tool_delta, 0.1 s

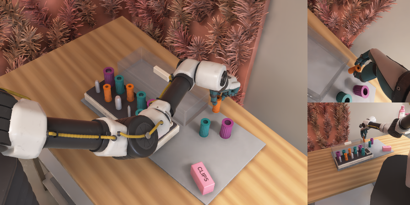R 213 964 858, 0 100 0, 60 0 80, 17, tips 15 28 124, 24 60 126, 6 60 125, -10 40 62, -21 39 56. Base. Camera 1875, 0 75 66, 100 -1 0

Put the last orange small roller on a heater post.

R505494454500500490485t502518495i498489496m500493497r500500497l501501498 B500500500
